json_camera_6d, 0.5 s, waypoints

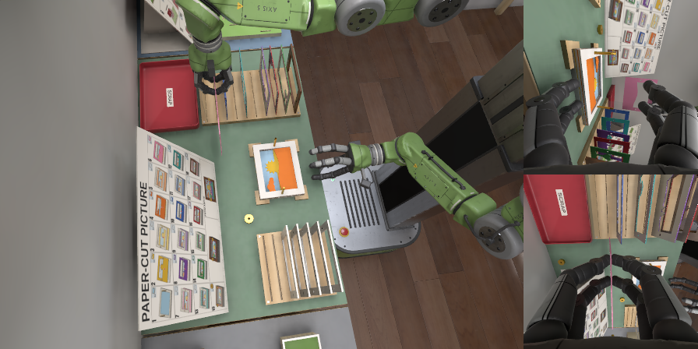R -118 -226 837, -4 34 94, 99 -11 9, 0, tips 18 -5 145, 18 6 145, -18 6 145, -18 -5 145. L 150 -27 934, -98 17 8, -13 -32 -94, 91, tips 18 54 147, 18 -53 147, -18 -53 147, -18 53 147. Base. Camera 941, 5 -34 -94
{"right": {"position": [-0.118, -0.226, 0.837], "rotation": [-0.132, -0.934, 0.331, 0.990, -0.110, 0.086], "gripper": 0.000, "thumb": [0.018, -0.005, 0.145], "index": [0.018, 0.006, 0.145], "middle": [-0.018, 0.006, 0.145], "ring": [-0.018, -0.005, 0.145]}, "left": {"position": [0.150, -0.027, 0.934], "rotation": [0.134, 0.933, -0.333, -0.131, -0.317, -0.939], "gripper": 0.091, "thumb": [0.018, 0.054, 0.147], "index": [0.018, -0.053, 0.147], "middle": [-0.018, -0.053, 0.147], "ring": [-0.018, 0.053, 0.147]}, "base": [0.000, 0.000, 0.000]}

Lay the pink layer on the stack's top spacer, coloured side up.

{"right": {"position": [-0.034, -0.206, 0.831], "rotation": [-0.133, -0.932, 0.336, 0.990, -0.111, 0.084], "gripper": 0.000, "thumb": [0.018, 0.024, 0.125], "index": [0.018, -0.034, 0.114], "middle": [-0.018, -0.034, 0.114], "ring": [-0.018, 0.034, 0.115]}, "left": {"position": [0.152, -0.032, 0.895], "rotation": [0.134, 0.932, -0.338, -0.021, -0.338, -0.941], "gripper": 0.126, "thumb": [0.018, 0.082, 0.142], "index": [0.018, -0.082, 0.141], "middle": [-0.018, -0.082, 0.141], "ring": [-0.018, 0.082, 0.141]}, "base": [0.000, 0.000, 0.000]}
